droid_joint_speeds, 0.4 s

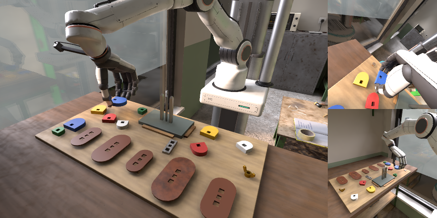R joints 23 46 62 -67 129 100, 564 -315 67, 0 0 -100, -98 -20 0, 51, tips 21 32 176, 30 103 178, 6 105 178, -18 99 173, -39 102 155. Torso joints 459. Base. Camera 1054 184 380, -77 -44 -47, -51 86 1

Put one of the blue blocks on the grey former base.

[-0.25, -0.33, 0.08, -0.30, 0.71, -0.16, 0.73, 0.000, 0.000, 0.000, 0.000, 0.000, 0.000, 0.000, 0.000, 0.000, 0.000, 0.000, 0.000, 0.000, 0.000, 0.000, 0.000, 0.000, 0.000, 0.000]
